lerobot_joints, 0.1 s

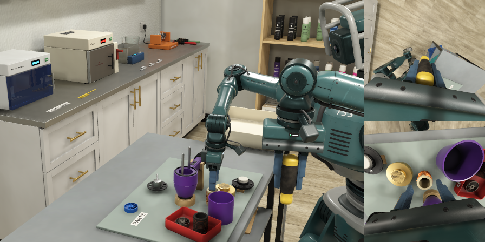R joints 95 73 -114 130 -102 74 -92, 329 -289 914, 0 0 -100, 50 86 0, 59. L joints 141 52 -119 95 -60 101 100, 428 298 1215, 0 1 -100, 88 -47 0, 29. Torso joints 430. Base. Camera 890 998 1622, -31 -89 -33, -95 32 2
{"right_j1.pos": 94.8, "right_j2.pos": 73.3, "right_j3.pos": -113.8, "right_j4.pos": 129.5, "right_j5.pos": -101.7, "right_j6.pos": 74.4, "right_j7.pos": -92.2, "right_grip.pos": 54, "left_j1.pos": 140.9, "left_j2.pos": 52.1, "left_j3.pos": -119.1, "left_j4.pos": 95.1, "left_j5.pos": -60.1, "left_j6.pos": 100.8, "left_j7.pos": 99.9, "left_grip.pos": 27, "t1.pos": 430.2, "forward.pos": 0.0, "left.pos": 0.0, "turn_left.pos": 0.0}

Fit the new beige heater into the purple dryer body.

{"right_j1.pos": 94.0, "right_j2.pos": 73.0, "right_j3.pos": -114.0, "right_j4.pos": 129.0, "right_j5.pos": -102.4, "right_j6.pos": 73.6, "right_j7.pos": -92.0, "right_grip.pos": 54, "left_j1.pos": 140.9, "left_j2.pos": 52.0, "left_j3.pos": -119.1, "left_j4.pos": 95.1, "left_j5.pos": -60.1, "left_j6.pos": 100.9, "left_j7.pos": 99.9, "left_grip.pos": 1, "t1.pos": 430.1, "forward.pos": 0.0, "left.pos": 0.0, "turn_left.pos": 0.0}
